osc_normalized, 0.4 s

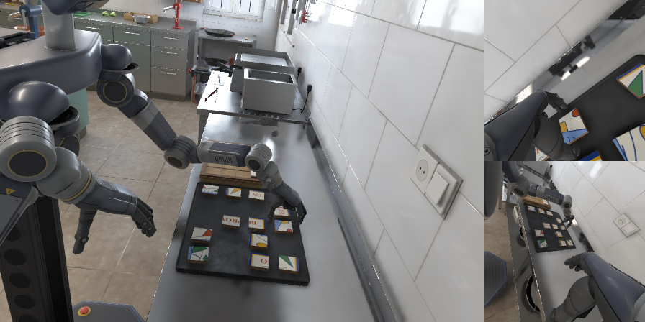R 243 -319 274, 0 0 -100, 74 67 0, 96, tips 15 -12 123, 21 106 124, 4 106 125, -13 107 122, -28 104 102. L 641 116 37, 0 0 -100, -100 1 0, 72, tips 15 -3 124, 24 -90 125, 7 -90 125, -10 -40 66, -21 -39 60. Base. Camera 434 -831 715, 4 89 -45, 99 2 12

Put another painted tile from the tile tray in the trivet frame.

[0.000, 0.000, 0.000, 0.000, 0.000, 0.000, -1.00, 0.000, 0.000, 0.000, 0.000, 0.000, 0.000, 0.000, 0.000, 0.000, 0.000, 0.000, 0.000, 0.000, 0.000, 0.000, 0.019, 0.002, -0.102, -0.012, 0.006, 0.000, -0.21, 0.000, -0.051, 0.000, 0.000, 0.055, 0.000, 0.000, 0.054, 0.000, 0.000, 0.000, 0.000, 0.000, 0.000, 0.000, 0.000, 0.000, 0.000]
